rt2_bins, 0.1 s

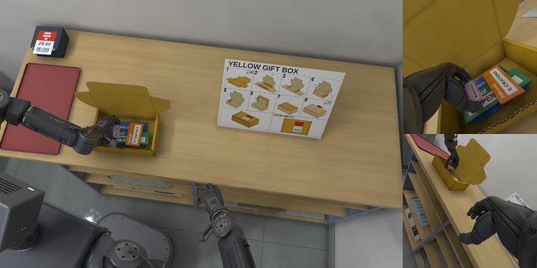R 343 -310 137, 14 15 -98, 69 69 21, 44, tips 12 11 104, 17 67 106, 3 68 106, -11 68 102, -24 69 91. L 461 113 73, 11 -16 -98, -95 -31 -6, 50, tips 12 -5 104, 18 -68 106, 4 -68 105, -10 -62 102, -23 -63 92. Base. Camera 147 -372 1303, 33 14 -93, 40 -92 0

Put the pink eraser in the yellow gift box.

0 128 128 128 128 128 128 116 128 128 128 128 128 128 128 128 128 128 128 128 128 128 128 128 128 121 129 129 128 145 128 128 128 128 128 128 128 128 128 128 128 128 128 128 128 128 128 128
